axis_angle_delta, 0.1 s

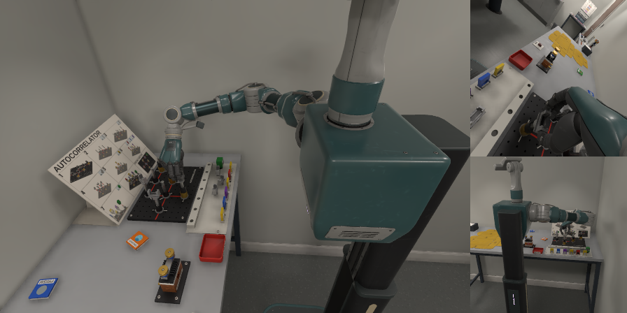R 512 -304 128, 0 0 -100, 0 100 0, 32, tips 15 22 124, 24 71 126, 6 66 124, -10 42 56, -22 42 51. Base. Camera 207 386 698, 10 -81 -57, -99 -9 -5

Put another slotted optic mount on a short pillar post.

position: 0.0 0.0 0.0; rotation: -0.17 -0.18 -0.97 0.3; gripper: 1.6; thumb: 0.3 1.1 -0.2; index: -0.1 -1.1 -0.2; middle: 0.0 0.0 0.0; ring: 0.0 0.0 0.0; little: 0.0 0.0 0.0
base: 0.0 0.0 0.0
